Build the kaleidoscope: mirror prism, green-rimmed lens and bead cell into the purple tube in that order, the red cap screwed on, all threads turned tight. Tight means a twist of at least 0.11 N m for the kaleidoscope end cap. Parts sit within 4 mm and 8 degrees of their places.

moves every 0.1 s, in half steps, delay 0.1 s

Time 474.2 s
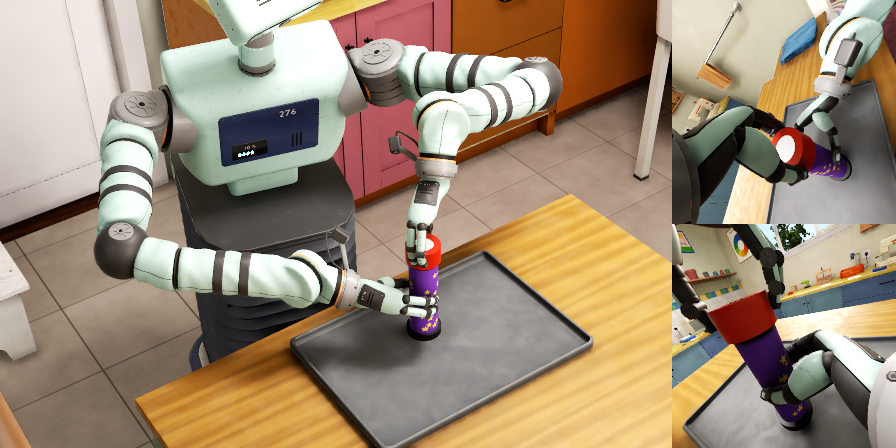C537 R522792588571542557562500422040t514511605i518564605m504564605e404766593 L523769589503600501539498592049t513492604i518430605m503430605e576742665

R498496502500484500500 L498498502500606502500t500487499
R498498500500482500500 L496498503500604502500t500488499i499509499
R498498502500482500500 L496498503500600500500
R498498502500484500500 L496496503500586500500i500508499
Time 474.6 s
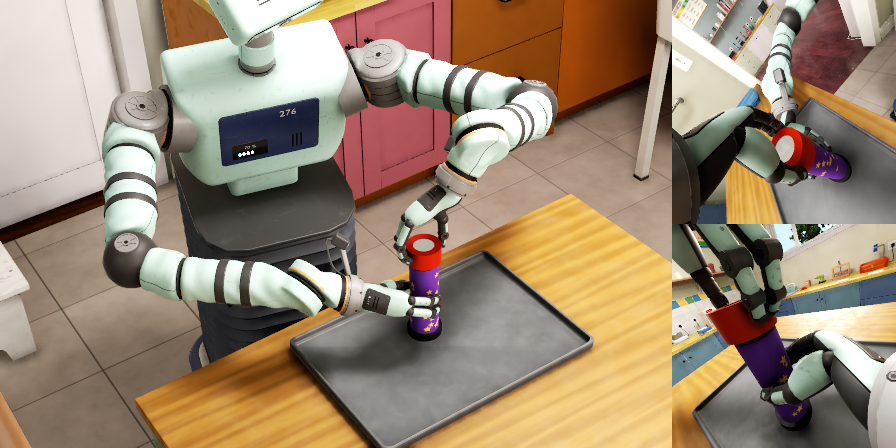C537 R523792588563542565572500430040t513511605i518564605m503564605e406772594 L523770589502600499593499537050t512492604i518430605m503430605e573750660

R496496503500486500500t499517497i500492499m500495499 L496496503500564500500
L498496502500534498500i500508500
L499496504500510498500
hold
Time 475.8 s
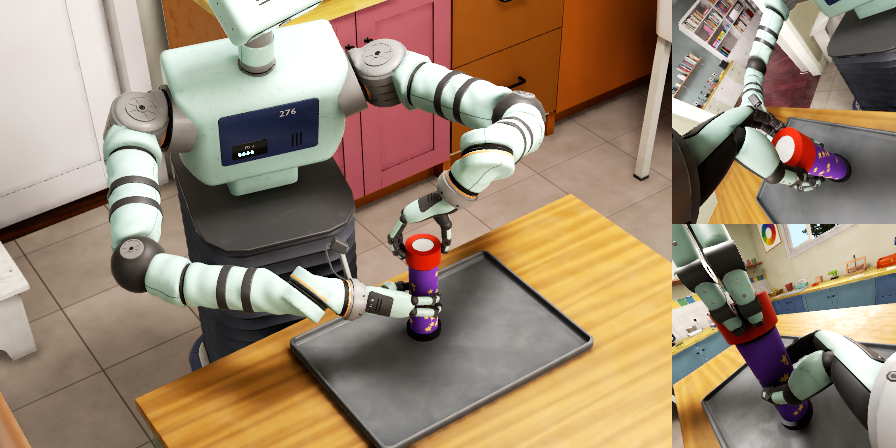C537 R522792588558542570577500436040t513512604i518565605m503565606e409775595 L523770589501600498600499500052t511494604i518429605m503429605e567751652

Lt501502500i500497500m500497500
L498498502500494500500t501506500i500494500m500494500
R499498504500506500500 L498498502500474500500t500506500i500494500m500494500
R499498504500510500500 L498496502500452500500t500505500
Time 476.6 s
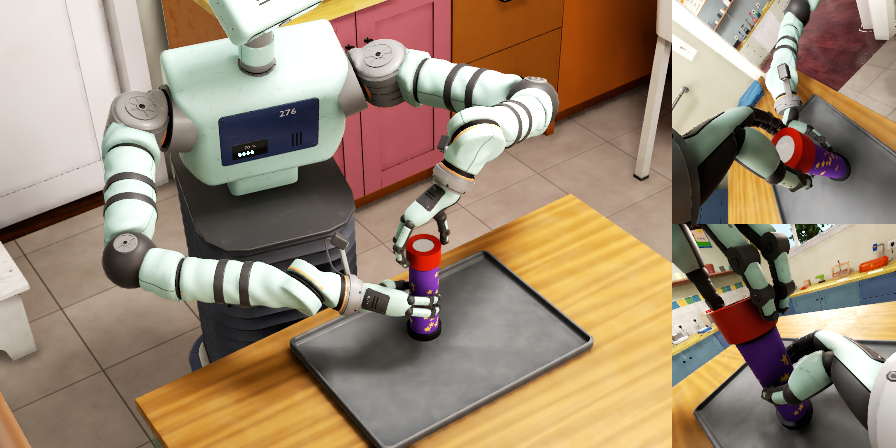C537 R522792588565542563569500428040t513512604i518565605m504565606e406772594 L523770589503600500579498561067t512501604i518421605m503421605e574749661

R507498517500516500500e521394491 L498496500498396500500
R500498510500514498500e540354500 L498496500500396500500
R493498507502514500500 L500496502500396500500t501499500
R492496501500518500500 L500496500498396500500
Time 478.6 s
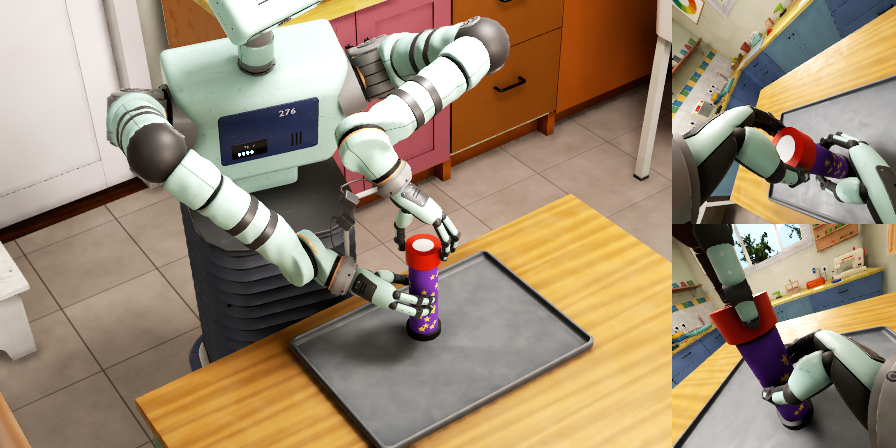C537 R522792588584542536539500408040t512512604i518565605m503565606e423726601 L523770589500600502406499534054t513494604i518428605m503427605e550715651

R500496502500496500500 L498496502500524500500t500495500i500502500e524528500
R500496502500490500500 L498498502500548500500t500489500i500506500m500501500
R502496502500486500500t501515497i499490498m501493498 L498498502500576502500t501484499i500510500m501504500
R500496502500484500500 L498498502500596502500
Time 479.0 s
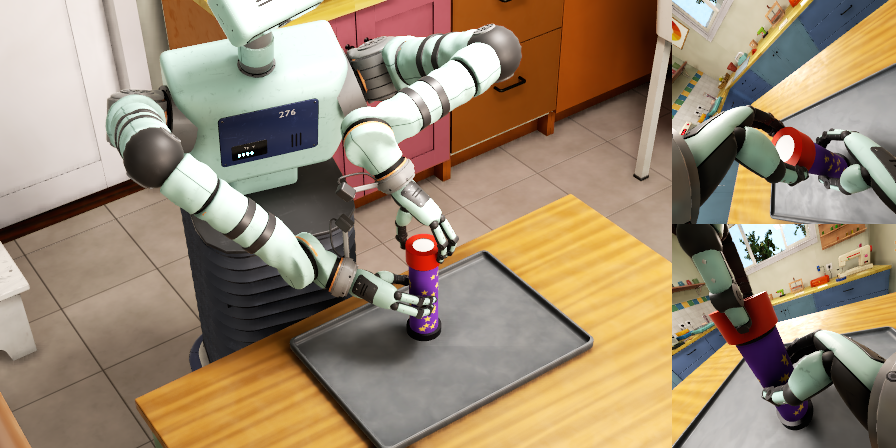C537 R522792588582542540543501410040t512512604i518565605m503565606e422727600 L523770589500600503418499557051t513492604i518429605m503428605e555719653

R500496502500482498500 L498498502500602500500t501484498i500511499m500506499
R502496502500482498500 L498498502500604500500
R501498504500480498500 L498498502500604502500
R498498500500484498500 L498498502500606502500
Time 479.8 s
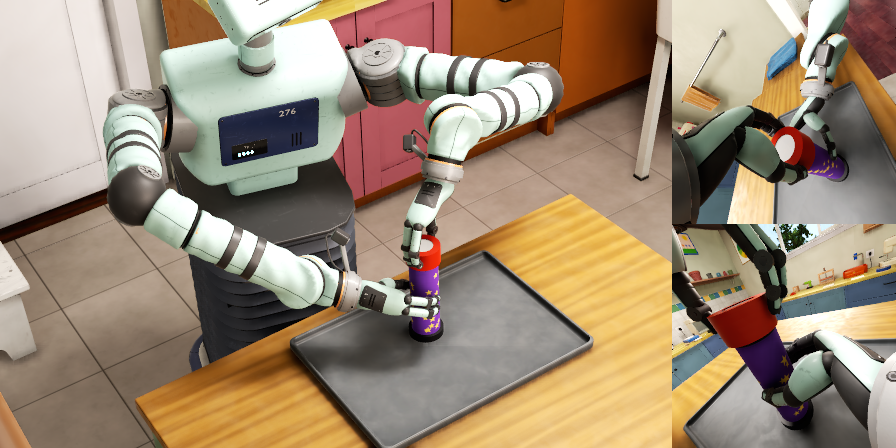C537 R523792588570541558564499423040t512511604i517564605m504564605e414740595 L523770589503600500557498582049t513491604i518429605m503429605e576745666

R497498505500482500500 L498498502500604500500
R496498503500484500500 L496498501500602500500t502485498
R498496500500484500500 L496498501500586500500
R498496502500486500500 L496496503500564500500
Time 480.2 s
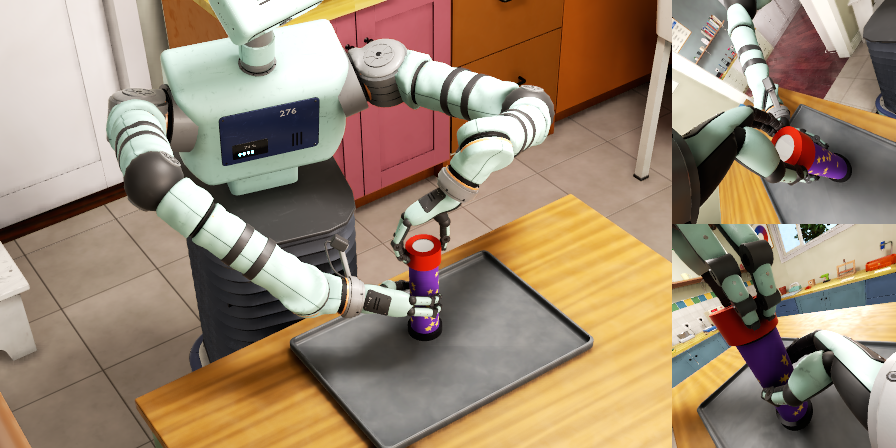C537 R523792588561541567574500432041t513512604i518565605m504565605e420736597 L523770589501600498598499520050t513491604i518429605m503429605e571751657

L496496503500536500500
Lt501486499
Li499510500m501504500
Lt500487499
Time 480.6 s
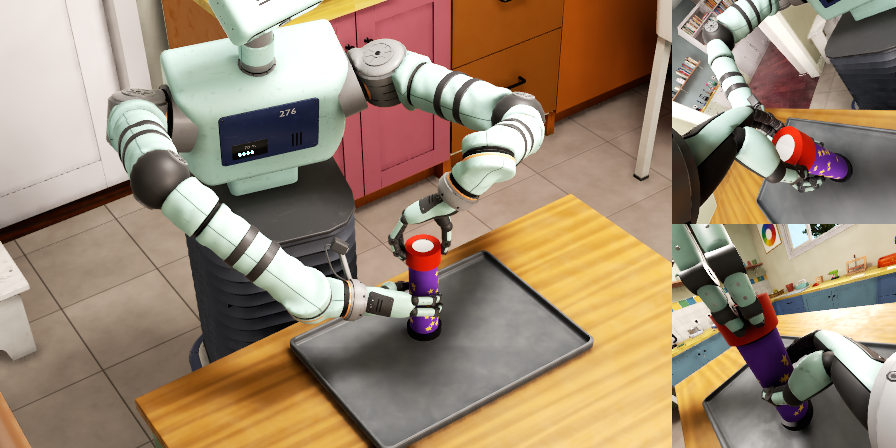C537 R523792588558541570577500436041t513512604i518565605m504565605e423735598 L523770589500600498600499498050t514492604i518429605m503430605e566751652

Li499509500
Lt500485499i500510499
hold
R496496503 Lt500484498m500505499
Li499510499
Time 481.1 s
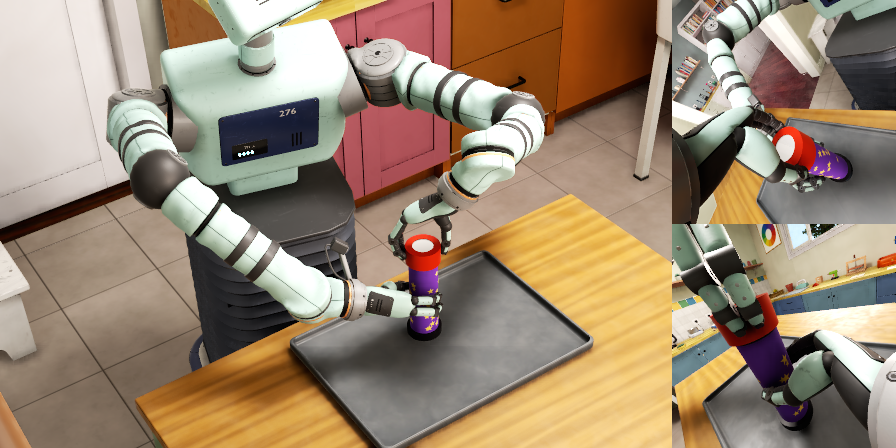C537 R523792588558541570577500436040t513512604i517565605m504565605e423736598 L523770589501600498600499498050t513492605i518430605m504430605e566751652

hold
hold
L498496502500496498500t500492500i500505500m500502500
L498496502500494498500t501500500i501500500m501500500
L498498502500496500500t500501500i500499500m500499500
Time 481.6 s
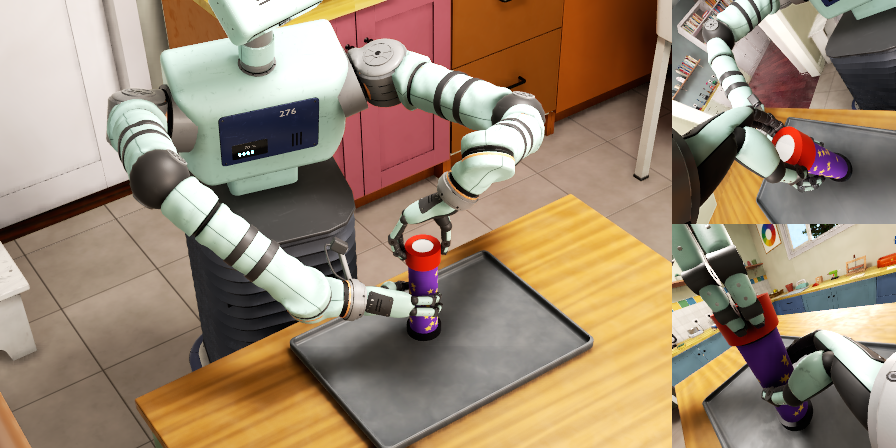C537 R522792588558541570577500436040t513512604i517565605m504565605e423735598 L523770589501600498600499499050t513492604i518429605m503429605e567751652

L498498502t500501500i500498500m500498500
Lt500502500i500498500m500498500
L496496503500496500500t500503500i500497500m500497500
R496496503500504500500 L496496503500476500500t500508500i500493500m500493500
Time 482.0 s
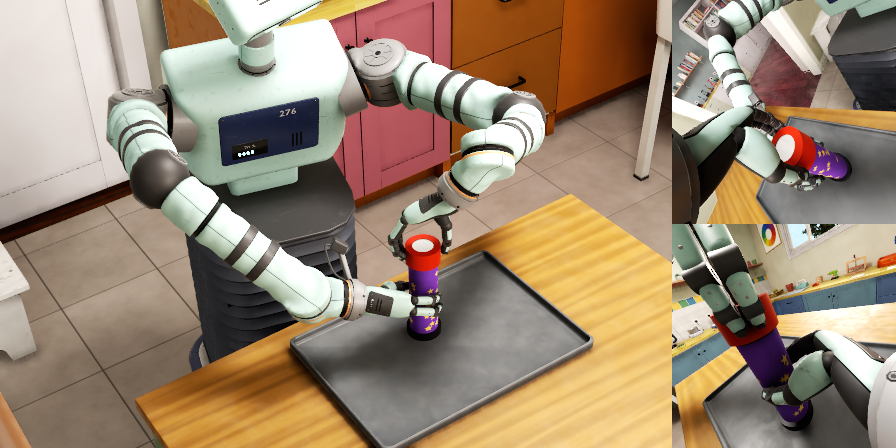C537 R522792588558541570577500436040t513512604i517565605m504565605e423735598 L523770589501600498600499501054t513494604i518427605m503427605e567751652

R496496503500510500500 L498498502500450500500t500506500i500495500m500494500
R497496505500514500500 L498498502500424500500
R497496505500516500500 L498496502500406498500
R496496503500518498500 L496496501500398498500
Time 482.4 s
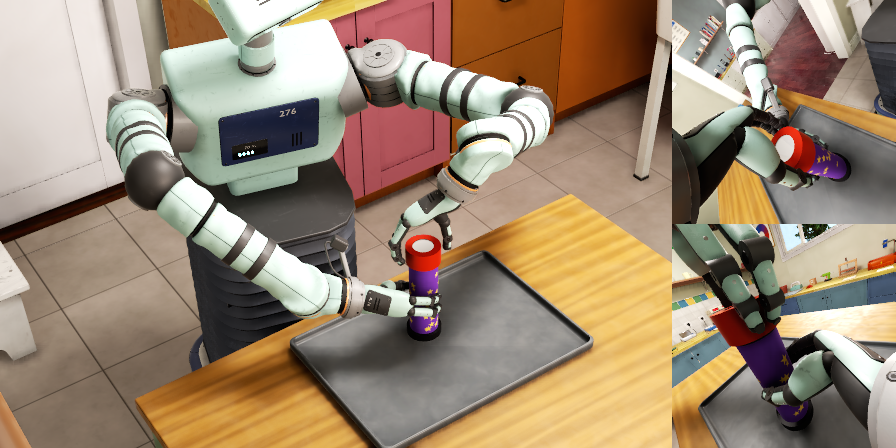C537 R522792588563542566572500431040t513512604i517565605m504565605e420735597 L523770589502600499593499536066t513500605i518421605m503421605e572751658

R494496501500518498500 L496496501498396500500
R496494501498520498500e463542485 L496496501498396500500
R495496507500516500500e472538488 L498496500500396500500
R494498515502512500500e498498500 L498496500500396500500
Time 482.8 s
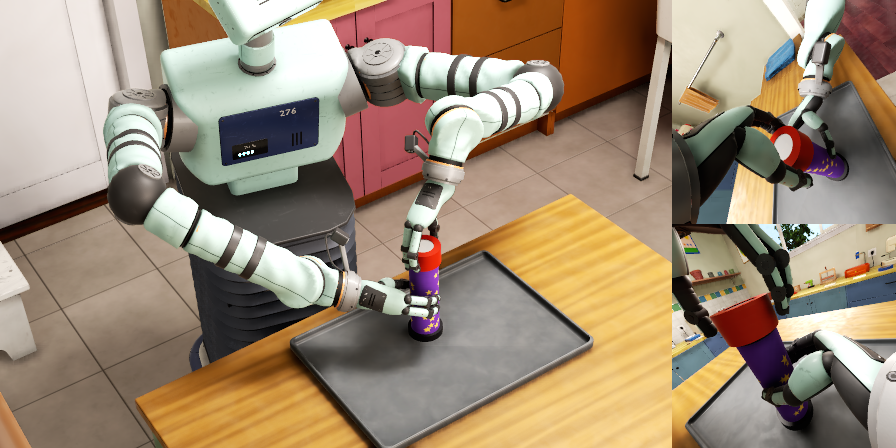C537 R523792587572541556562499421040t512512604i517565605m504565605e412742594 L523770589503600501541498591067t513501604i518421605m503421605e576743666

R496496511500514500500e522460511 L498496500498394500500
R497496507498518500500e531452516 L498494502498394500500
R497498505500518500500t503516498m499494499 L500496500500394500500
R496496503500518500500 L498496500500396500500
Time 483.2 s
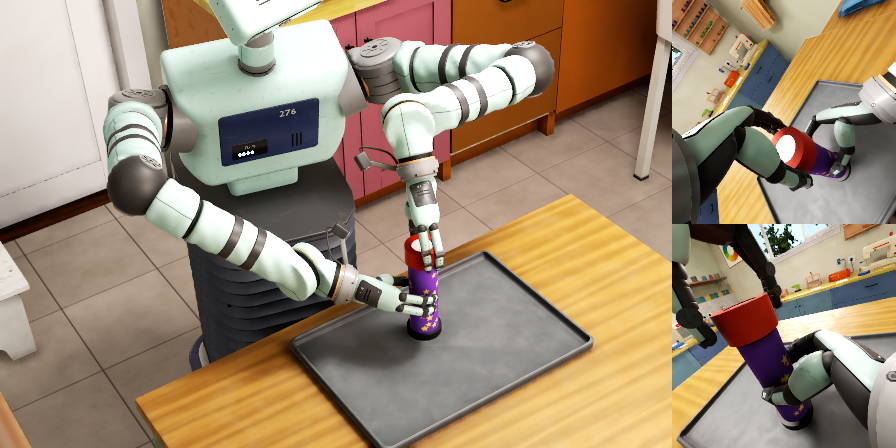C537 R522792589576541550555500416040t512512604i517565605m504565605e415735596 L523770589501600502473498596067t513501604i518421605m503421605e569731661

R496496503500518502500 L498496500500398498500
R496496503500516502500 L498494502502414498500
R499496504500512500500 L498494502502436498500
R498496502500508500500 L498496502500466498500
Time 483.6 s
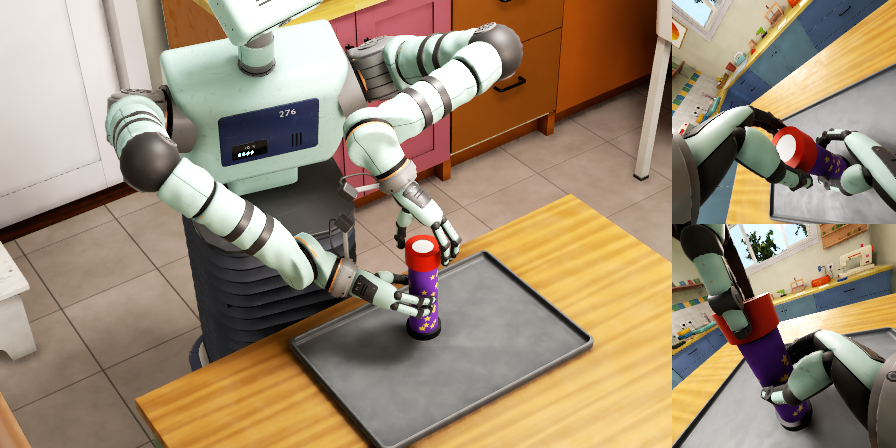C537 R522792588582542538542500409040t513512604i517565605m503565606e420728600 L523770589499600502411498545067t513501604i518421605m503421605e554717653

L498496502500488500500
Rt500516498
hold
L498498502500502500500t500497500i500502500m500503500
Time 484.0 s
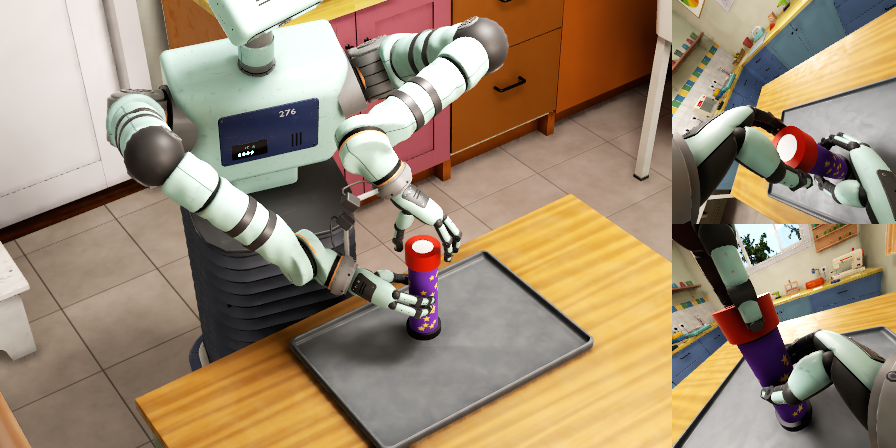C537 R522792588584542535538500408040t514512604i517565605m503565606e422727600 L523770589499600503405499530067t513501604i518421605m503421605e550714651

L496498503500504500500t500492500i500508500m500508500
L498496502500506500500t500498500i499501500m500501500
Lt500493500i499504500m500502500
L498498502500502500500t500497500i500503500m500504500
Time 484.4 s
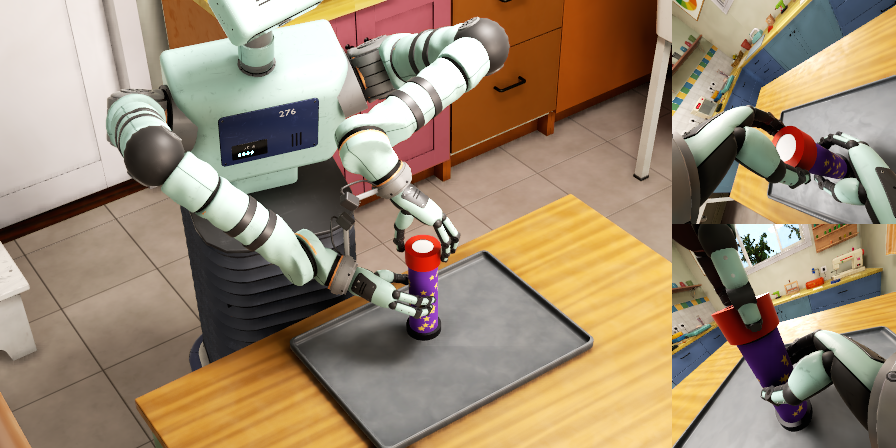C537 R522792588584542535539500408040t513512605i517565605m503565606e422726600 L523770589499600503406499533057t513496605i518426606m504426605e550715651

Lt500496500
L498496502500504500500t500501500i500504500m500505500
R498496502500494500500 L498496502500524500500t500496500i500502500m500500499
R500496502500488500500 L498498502500550500500t500490500i500505500m500501500e546542509
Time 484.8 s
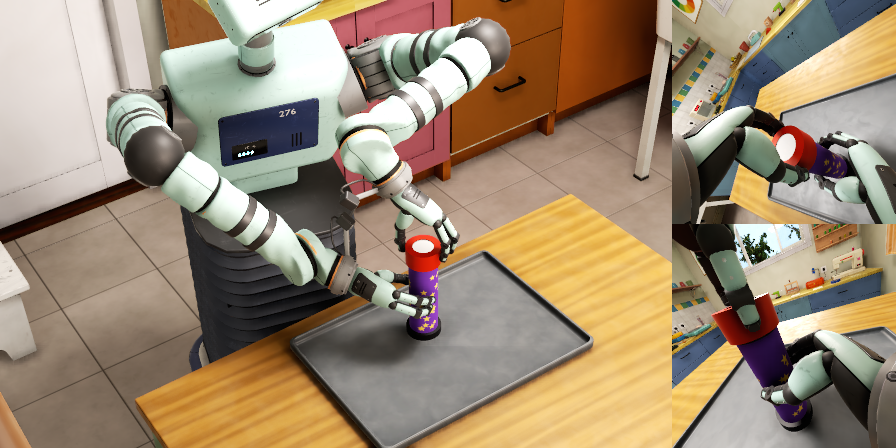C537 R522792588584542535539500408040t513512605i517565605m503565606e422727600 L523770589499600503406498535053t513494605i518428605m504429606e551715651

R502496502500486500500 L498498500500576500500t500483499i500508500m500502500
R500496500500484498500 L498498502500594500500m500504500
R500498502500482498500 L499498504498602500500t501485498i499511499m500506499
R500498502500482500500t500515497m501494498 L496498503498604502500
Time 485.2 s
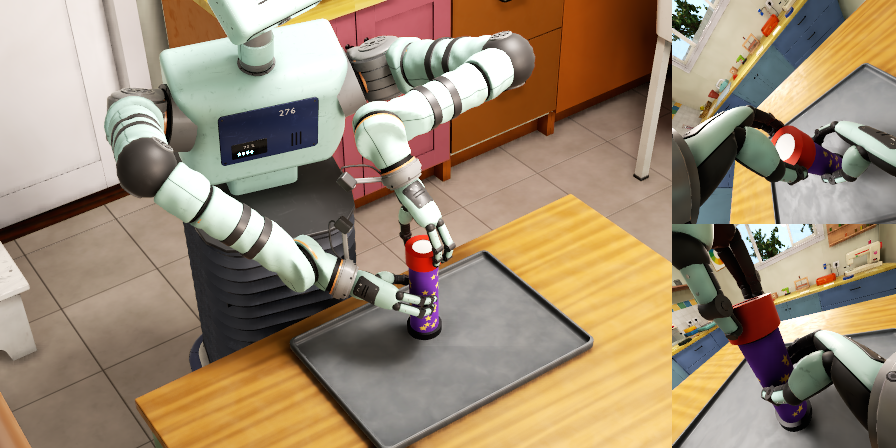C537 R522792589580542544548500412040t513512605i517565605m503565606e418731598 L523770589501600503437498578050t512491605i518428606m503429605e563726656

R501496506500482500500 L498498502500606502500
R503498504500484500500 L498498502500604500500
R507500505498484500500 L498498502500604500500
R498498498498484500500e458656492 L496498503500606502500
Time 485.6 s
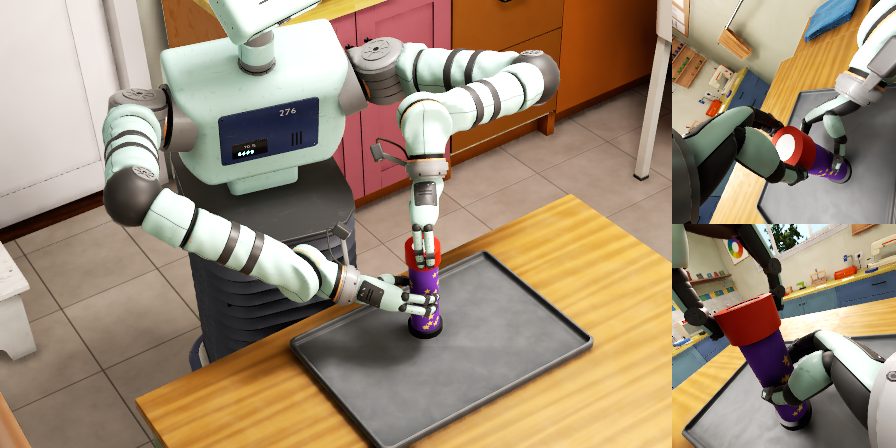C537 R523792589573542554559501419040t513512604i517565605m503565605e411743594 L523770589503600501510498599050t512492604i517429605m503430605e575739665

R491498491500486498500 L496498501500606502500t502483498i500509499
R493498497500484498500 L496498501500606502500
R498496500500482498500 L499496504500604500500
R498496502500482498500 L499496504498602500500t501486499
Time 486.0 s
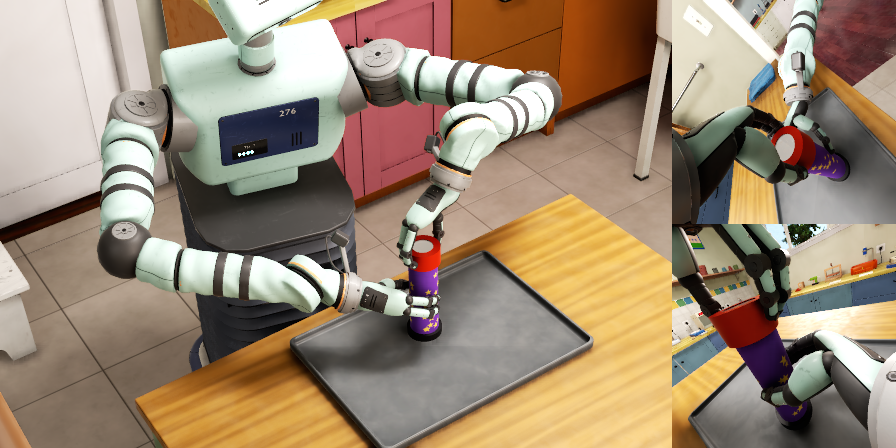C537 R522792588566543561568500427041t513511604i518564605m504564605e405767593 L523771589502600500578498562050t513491604i517429605m503429605e575749662

R498496502500484498500 L497496505498586500500
R499496504502486500500 L496496503500564498500t498488499i501510500m501504500
R499496504502490500500 L496498503500536498500t496488499i501509500
Rt497517497i500493499m500495500 Lt494488499
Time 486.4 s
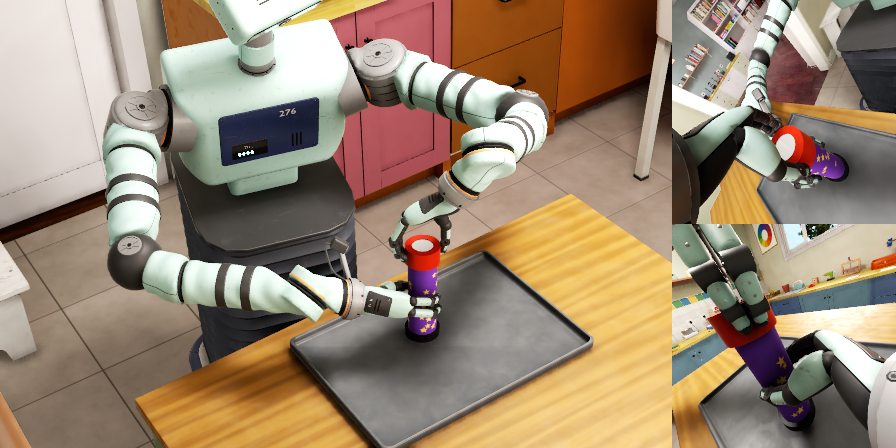C537 R522792588559542569576500435041t515511604i517563605m503564604e408774595 L523770589501600498600499504049t517491604i516428605m503430605e567751653

hold
hold
L498498502502496498500t496490499i501508500
L498498502502494498500t499497500i500503500m500501500
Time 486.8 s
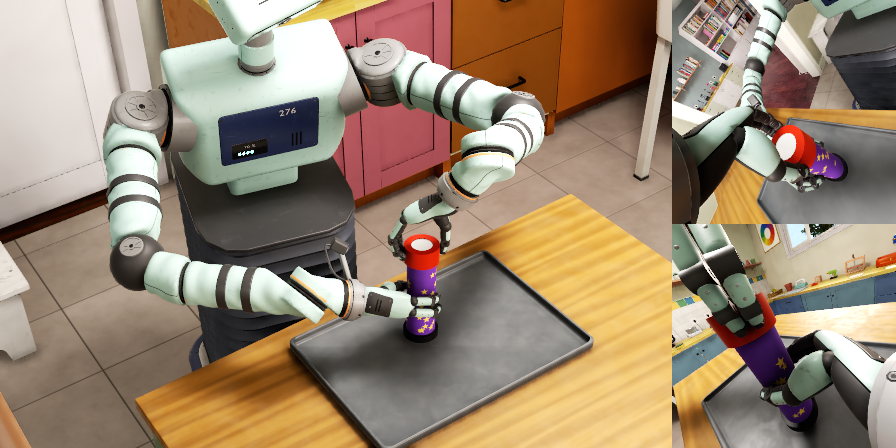C537 R522792588558542570576501436040t514511604i517563605m503564605e408774595 L523770589500600497600500498050t515491605i517428605m503430605e567751652

Lt501501500i500499500m500499500
Rt496516497 Li500499500m500499500
Lt500502500i500498500m500498500
L499498504500496498500t500503500i500498500m500498500
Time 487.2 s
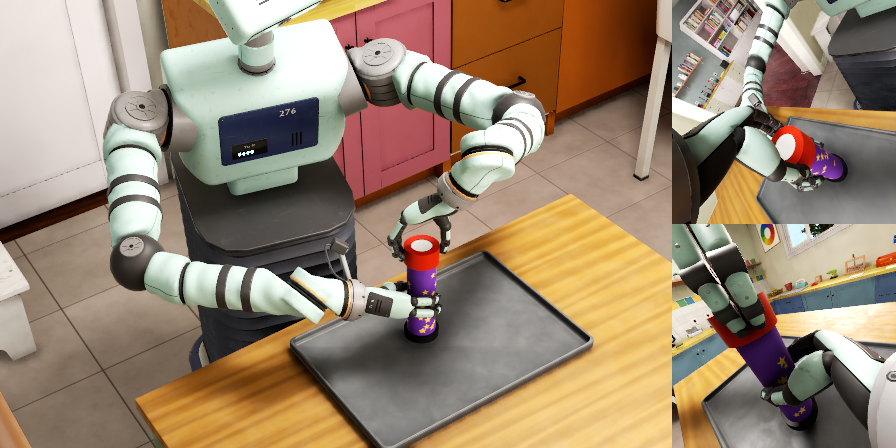C537 R522792588558542570577501436040t513512604i518564605m503565606e409774595 L523770589501600498600499501053t516492605i516426605m502428605e567751652

R497496505498504498500 L498498502500478500500t499507500i500494500m501495500
R497496507498508498500 L498498502500458500500t498508500i501494500m501494500
R499494506500510500500 L498496502500438500500t498506500i501496500m501494500
R499496504500512500500 L498496502500422500500t498503500i501500500m501497500
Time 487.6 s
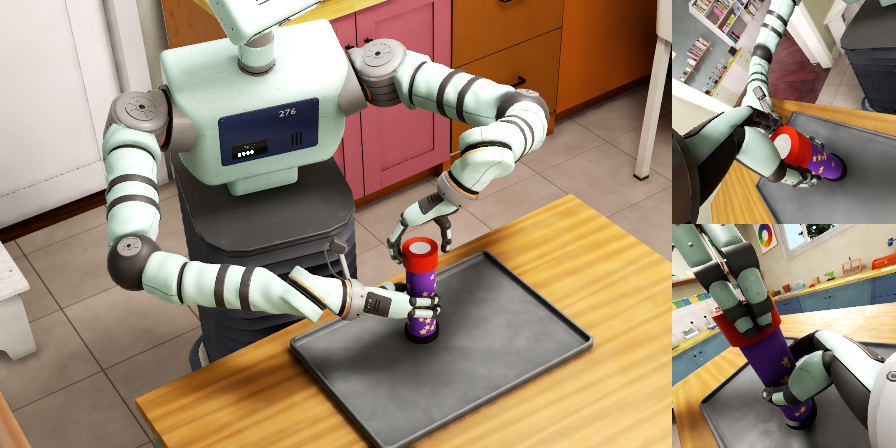C537 R522792588560542568575500433040t512512604i517564605m503565606e407773595 L523771589502600499599499517064t515498605i517421605m503422606e569751655

R499496504500514500500 L498496502500416500500m500500499
R497496505498512500500 L498496500498418500500m500501500
R497496507498510500500 L498496500498430500500m500501500
R497496505500510498500 L498496500500448500500
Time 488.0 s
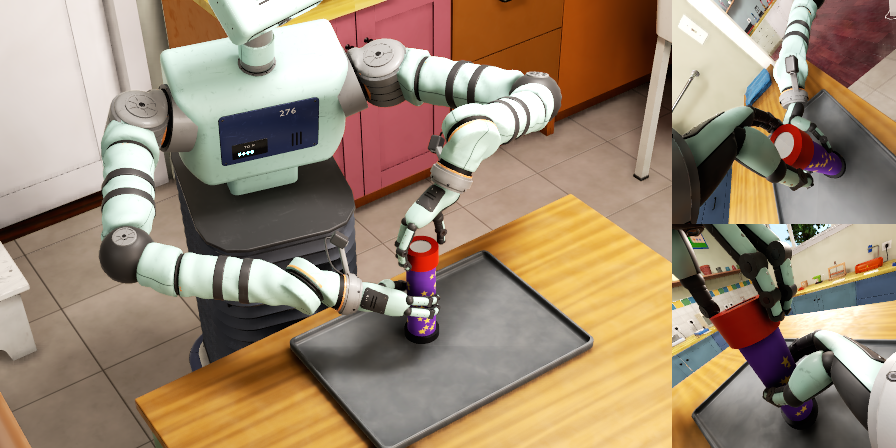C537 R522792588566542562568500427040t511513604i517564605m503566606e405768594 L523770589503600500571498570068t513501605i518421605m503420605e575747664

Rt500515498i500492499m500492498 L498496500500472500500
R498498502500502500500
L498498502
R499496504
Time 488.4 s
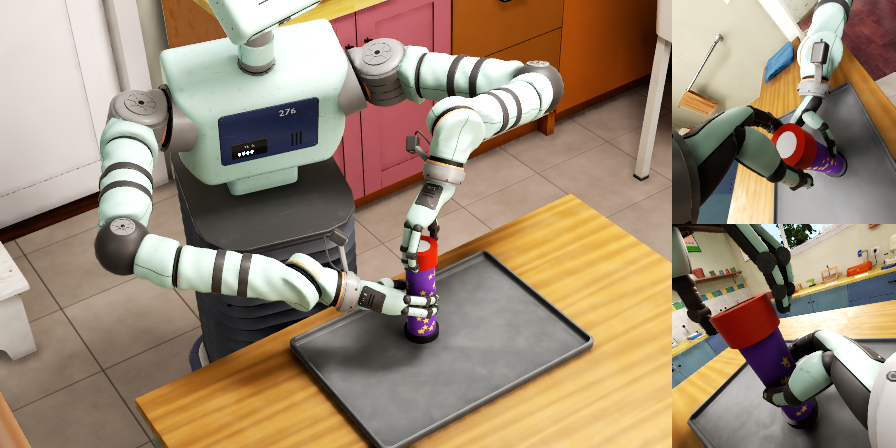C537 R522792588569542559565500424040t511513604i518564605m503566606e405764593 L523770589503600500552499586068t513501605i518421605m504420605e576744666

hold
Lt499498500i500503500m500503500
L498496502500504500500t499493500i500508500m500508500
L498496502500506500500t500497500i500501500m500501500
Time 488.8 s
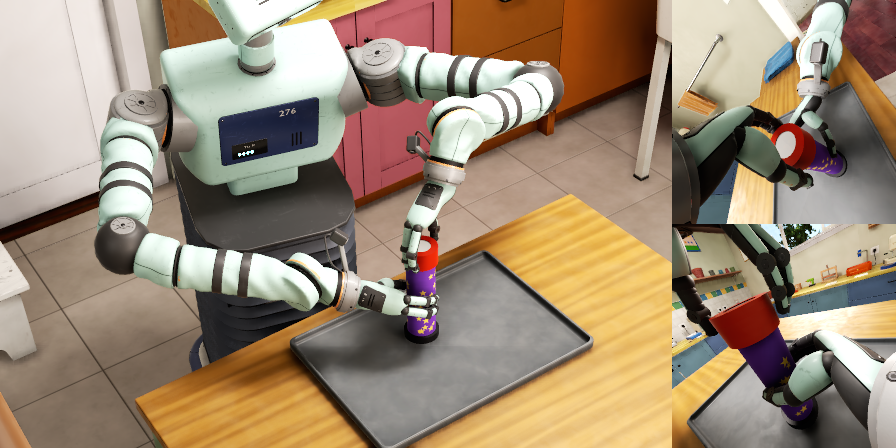C537 R522792588569542559565500424040t512512604i518564605m503565606e405763593 L523771589502600500552499585067t513501605i518422605m504421605e576745666

Lt500495500i500503500m500501500
Rt501515498 Lt500492500i500505500m500501499
Lt501485499i500511500m500506499
L498498502500504500500i500510500
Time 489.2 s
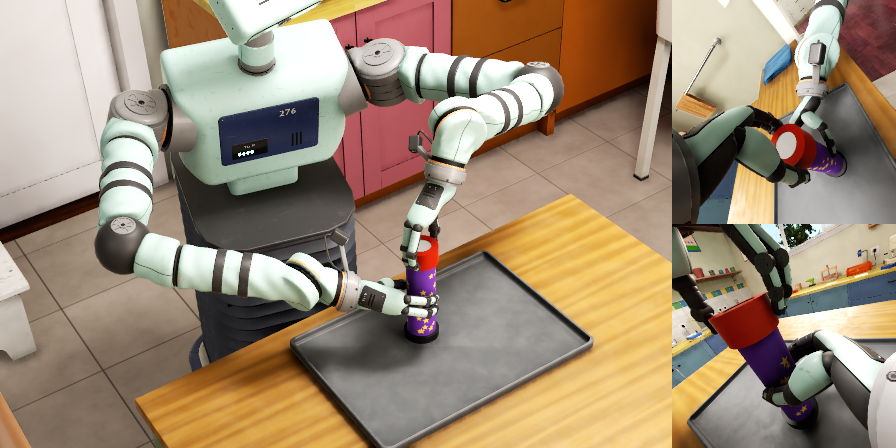C537 R522792588569542559565500424040t512512604i518564605m503565606e405763593 L523770589502600500554499584057t513494605i518426605m504424605e576745666

R498496502500496500500 L498498502500520500500t501487499i500512500m500507500
R498496502500492500500 L498498502500540500500t500487499i500514499m500506500
R500498502500490500500 L498498502500562500500t499486498m500506500
R500498502500488500500 L498498502500580500500m500504500
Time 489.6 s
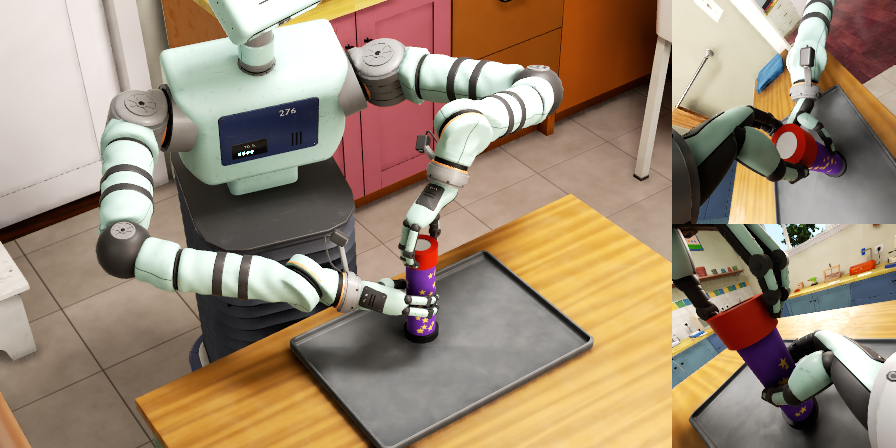C537 R522792588567542561567500426040t512511604i518563605m503565605e405767593 L523770589502600499566499575049t515491605i517428605m503430605e576747665

R498496498500486500500 L498498502500586500500t497486498
R497496496500486498500t499516497i500497499m500496499 L499498504500584498500
R495496497500488498500m500496499 L499500504502570498500
R496494501500490500500t500512497i500493499m501491498 L500498502502552498500
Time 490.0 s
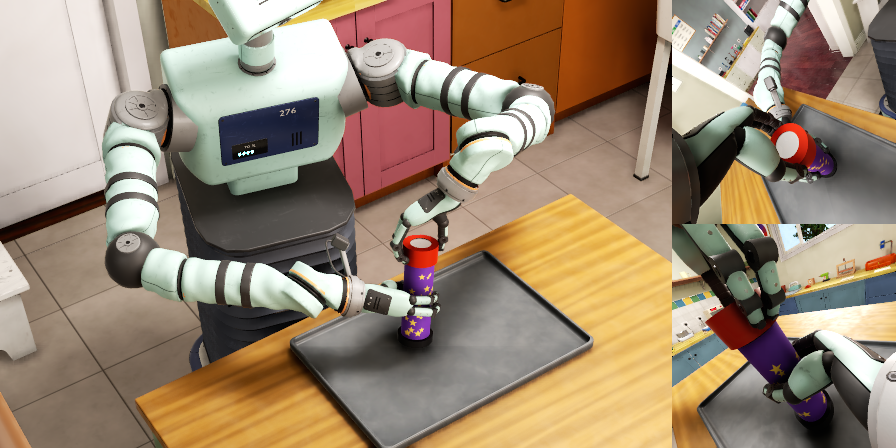C537 R523792588562542567574500432030t513518604i518559605m503562605e407773595 L523770589500600498597500523049t513490605i517427605m503429605e571751656

R496494501500494500500t500509498i500492499 L501498504499528496500
Ri500491499m500493499 L499498504499510496500
Rt501508499i500491499
hold
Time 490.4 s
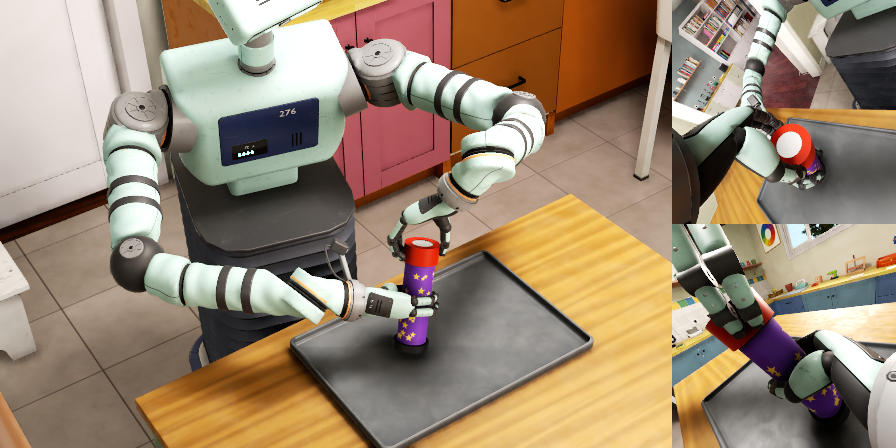C537 R522792588558542570577500436020t512524603i518557604m504556604e408774595 L523770589500600497600500498049t512490604i518428605m503429605e567751652

Rt501509498 Lt501490499i500510499
Lt500497500i500503500m500501500
Lt500501500i500499500m500499500
Li500499500m500498500
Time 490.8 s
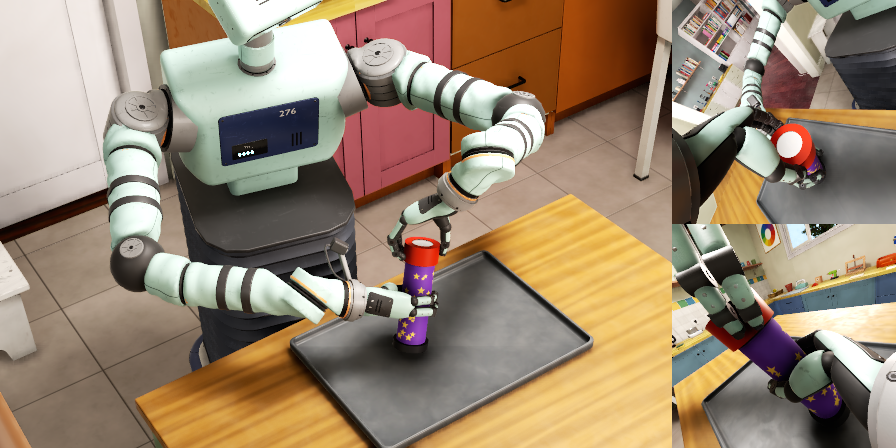C537 R522792588558541570577500436020t512524603i518557605m503555604e408775595 L523770589500600498600500498050t512491605i518428605m503429605e567751652

Lt500502500i500498500m500498500
Lt500502500i500498500m500498500
Rt503509498i499491498 Lt500507500i500495500m500495500
Lt500509500i500492500m500493500
